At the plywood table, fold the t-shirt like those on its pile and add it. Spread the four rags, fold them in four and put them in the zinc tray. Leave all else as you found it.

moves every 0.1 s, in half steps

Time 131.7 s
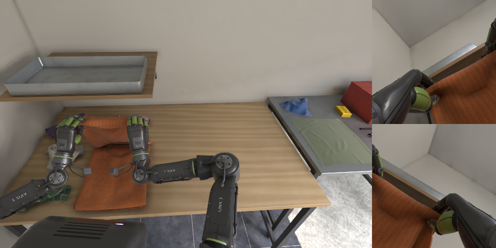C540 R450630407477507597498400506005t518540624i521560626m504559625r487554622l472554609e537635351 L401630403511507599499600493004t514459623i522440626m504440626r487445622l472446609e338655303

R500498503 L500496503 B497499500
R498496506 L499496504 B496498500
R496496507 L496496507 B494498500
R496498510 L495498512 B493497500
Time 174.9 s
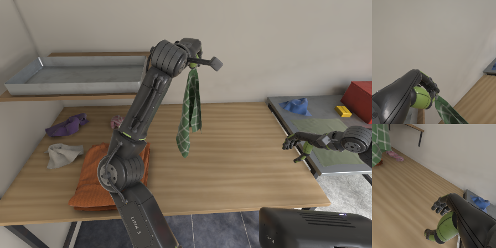C540 R609648383472596501473491596050t515514625i521579626m504579626r487579622l472581609e683638315 L512569404516581556477559422000t516449619i523445625m504443626r487449622l472447609e463605327

hold
hold
hold
hold
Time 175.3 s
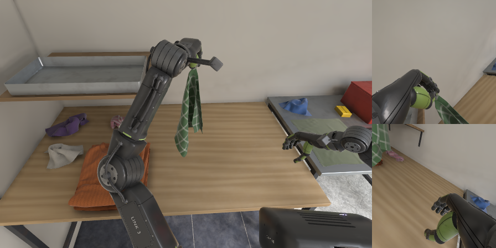C540 R609648383472596501473491596050t515514625i521579626m504579626r487579622l472581609e683638315 L512569404516581556477559422000t516449619i523445625m504443626r487449622l472447609e463605327

hold
hold
hold
hold
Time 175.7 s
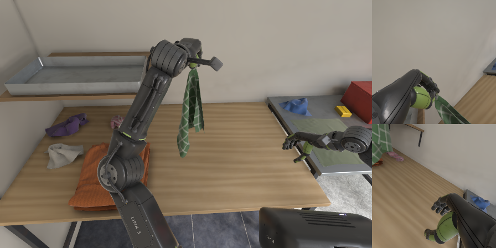C540 R609648383472596501473491596050t515514625i521579626m504579626r487579622l472581609e683638315 L512569404516581556477559422000t516449619i523445625m504443626r487449622l472447609e463605327

hold
hold
hold
hold
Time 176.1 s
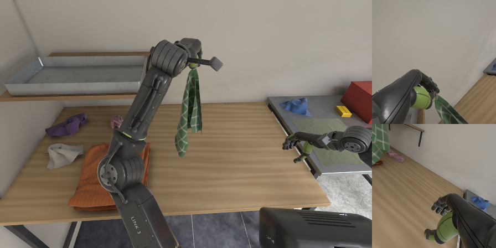C540 R609648383472596501473491596050t515514625i521579626m504579626r487579622l472581609e683638315 L512569404516581556477559422000t516449619i523445625m504443626r487449622l472447609e463605327

hold
hold
hold
hold
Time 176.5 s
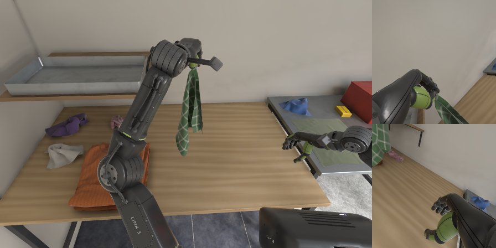C540 R609648383472596501473491596050t515514625i521579626m504579626r487579622l472581609e683638315 L512569404516581556477559422000t516449619i523445625m504443626r487449622l472447609e463605327

hold
hold
hold
hold
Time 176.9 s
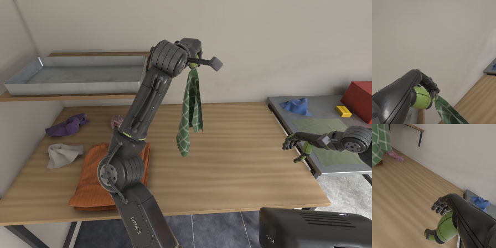C540 R609648383472596501473491596050t515514625i521579626m504579626r487579622l472581609e683638315 L512569404516581556477559422000t516449619i523445625m504443626r487449622l472447609e463605327

hold
hold
hold
hold
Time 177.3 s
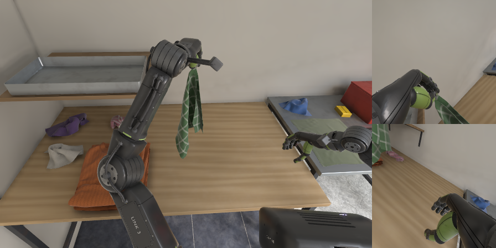C540 R609648383472596501473491596050t515514625i521579626m504579626r487579622l472581609e683638315 L512569404516581556477559422000t516449619i523445625m504443626r487449622l472447609e463605327

hold
hold
R493498502502504504500 L503500503500498500500
R485498505502510510500 L506504508500496500500
R476500508502516515500 L512508516500492500500
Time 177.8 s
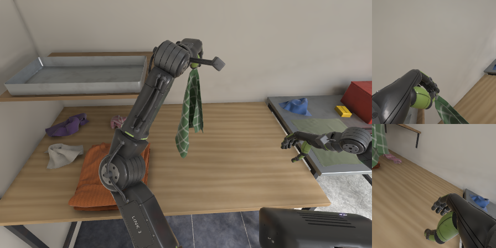C540 R607648384468595503478489597050t515514625i521579626m504579626r487579622l472581609e682638315 L513570406515581556479558422000t516449619i523445625m504443626r487449622l472447609e464605327

R468500512505522518500 L515510519503490500500
R467500513505524521500 L518512522503490500500
R467498513505522521500t500501500 L515512522501488501500
R467500513505522521500 L515510522500488500500
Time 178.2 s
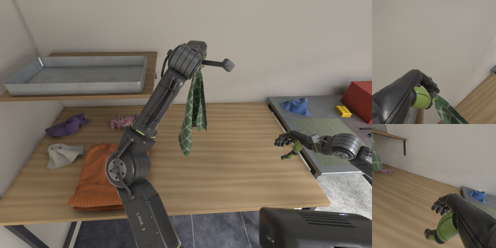C540 R599648388455588513497484599049t515515625i521579626m504579626r487579622l472581609e682639317 L517573411510581558485559421000t516449619i523445625m504443626r487449622l472447609e467605330

R464500513505524521500 L515510522501490499500
R467500513505524521500 L515510522503490500500
R465500515505524521500i500499500m500499500r500499500l500499500 L515512522501490501500
R464500513505524521500 L515512522501488501500
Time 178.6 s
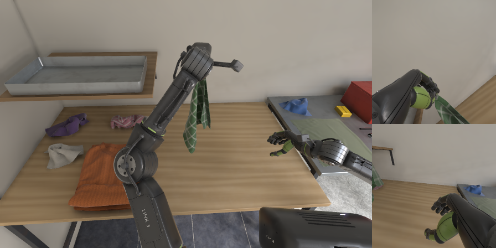C540 R592648392445580525518481597049t515515625i521578626m504579626r487579622l472581609e679640321 L520576416506580559491560420000t516449619i523445625m504443626r487449622l472447609e472604332

R465502512505522521500 L515510522501488499500
R465502512505522521500 L515510522501490499500
R464500513505524521500t500501500e475500534 L517512523501490501500
R464500513505524521500 L517512523501488501500
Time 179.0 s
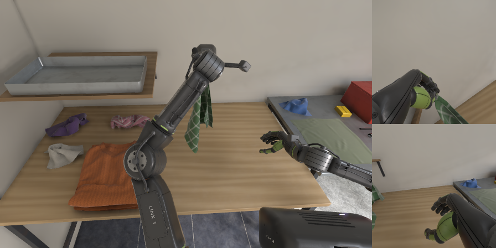C540 R584649395439570538537482591048t515515625i521578626m504578626r487578622l472581609e675641328 L524579422501580560498560420000t516449619i523445625m504443626r487449622l472447609e477604334

R464498513505524521500 L515510522501488499500
R464500513504524522500 L515510522501490499500
R464500513504524522500m500499500 L514512523501490501500
R464502513505522521500 L515512522501490501500
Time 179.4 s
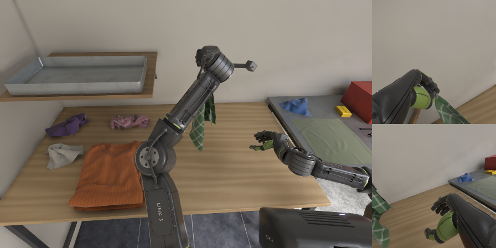C540 R577649399437558551554486583047t515516625i521578626m504578626r487578622l472580609e667642337 L528582428496580560504561421000t516449619i523445625m504443626r487449622l472447609e484604336

R464502513505522521500 L517510520503490500500
R464502513505524521500 L515510522503488500500
R464500513504524520500t500501500i500499500r500499500l500499500 L514510523501488499500
R462500512504524520500e441508539 L517510523500490500500
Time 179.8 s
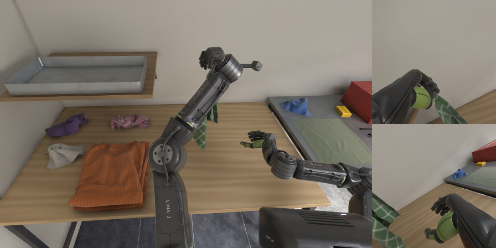C540 R569649403439546564569493572046t515516625i521578626m504577626r487578622l472580609e656646346 L531584433492579561511561422000t516449619i523445625m504443626r487449622l472447609e492604338

R462500512505522521500e440508535 L515510522501490501500
R469502510504518517500e452510527 L514508515503492500500
R478502507503514511500e464510519 L509506511503494500500
R487498502 L504502504500496500500
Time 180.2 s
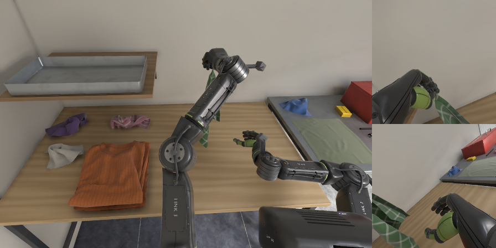C540 R564649406442538572578499563046t515517625i521577626m504577626r487578622l472580609e645647352 L534587437488579561515562423000t516449619i523445625m504443626r487449622l472447609e499605340

hold
R500496497500500500500 L498496496
hold
hold
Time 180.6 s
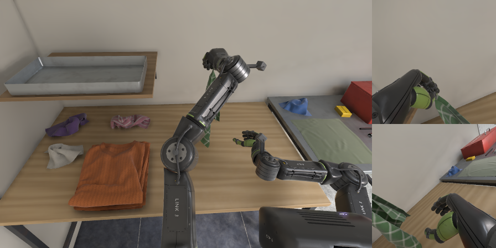C540 R564649406442538573578500562046t515517625i521577626m504577626r487578622l472580609e644647352 L534586437488579560516562423000t516449619i523445625m504443626r487449622l472447609e500605340

hold
hold
hold
hold
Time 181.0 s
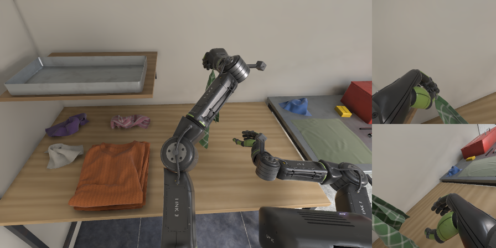C540 R564649406442538573578500562046t515517625i521577626m504577626r487578622l472580609e644647352 L534586437488579560516562423000t516449619i523445625m504443626r487449622l472447609e500605340

hold
hold
hold
hold
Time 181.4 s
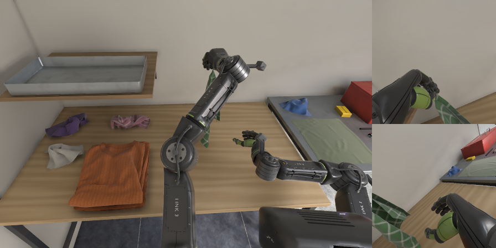C540 R564649406442538572578500562046t515517625i521577626m504577626r487578622l472580609e644647352 L534587437488579560516562423000t516449619i523445625m504443626r487449622l472447609e500605340

hold
hold
hold
hold
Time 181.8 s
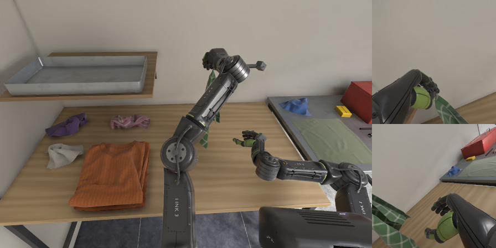C540 R564649406442538573578500562046t515517625i521577626m504577626r487578622l472580609e644647352 L534587437488579560516562423000t516449619i523445625m504443626r487449622l472447609e500605340

hold
hold
hold
hold
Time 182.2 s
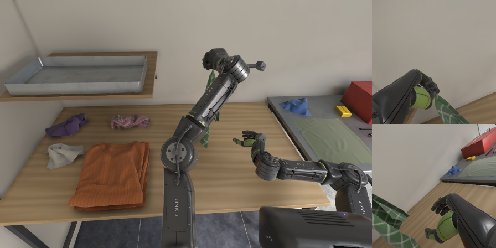C540 R564649406442538573578500562046t515517625i521577626m504577626r487578622l472580609e644647352 L534587437488579560516562423000t516449619i523445625m504443626r487449622l472447609e500605340

hold
hold
hold
hold
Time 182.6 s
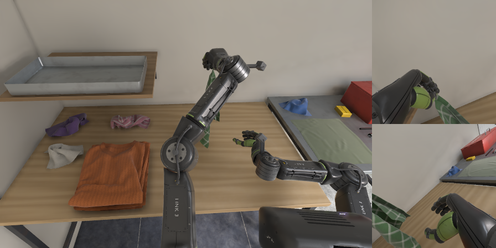C540 R564649406442538573578500562046t515517625i521577626m504577626r487578622l472580609e644647352 L534587437488579560516562423000t516449619i523445625m504443626r487449622l472447609e500605340

hold
hold
hold
hold
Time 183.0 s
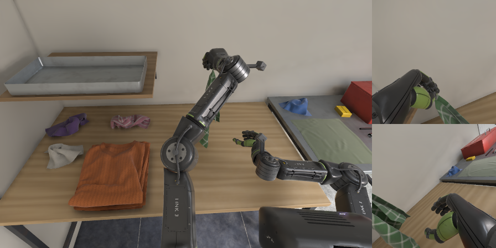C540 R564649406442538572578500562046t515517625i521577626m504577626r487578622l472580609e644647352 L534587437488579560516562423000t516449619i523445625m504443626r487449622l472447609e500605340

hold
hold
hold
hold
hold
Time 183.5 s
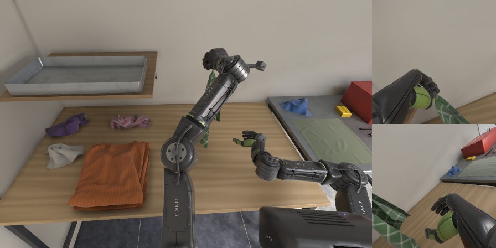C540 R564649406442538572578500562046t515517625i521577626m504577626r487578622l472580609e644647352 L534587437488579560516562423000t516449619i523445625m504443626r487449622l472447609e500605340

hold
hold
hold
hold
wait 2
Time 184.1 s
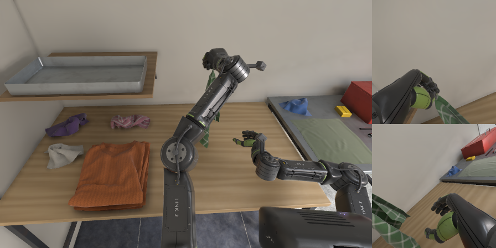C540 R564649406442538572578500562046t515517625i521577626m504577626r487578622l472580609e644647352 L534587437488579560516562423000t516449619i523445625m504443626r487449622l472447609e500605340

hold
hold
hold
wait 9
R496494510503504503500t500501500i500499500m500499500r500499500l500499500
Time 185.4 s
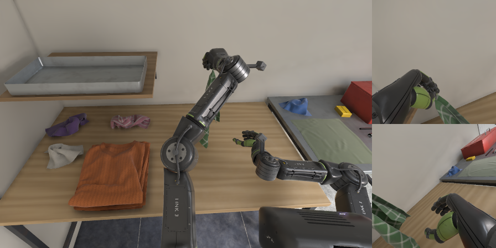C540 R564649406442538572578500562046t515517625i521577626m504577626r487578622l472580609e644647352 L534587437488579560516562423000t516449619i523445625m504443626r487449622l472447609e500605340

R490490523504510504500r500497500l500497500
R482486538507514504500t500506499i500496499m500498499
R477482549509518505500t500505500i500495500m500495500r500496500l500496500e446520519
R476484554510518506500t500507499i500495500m500497500e436538518
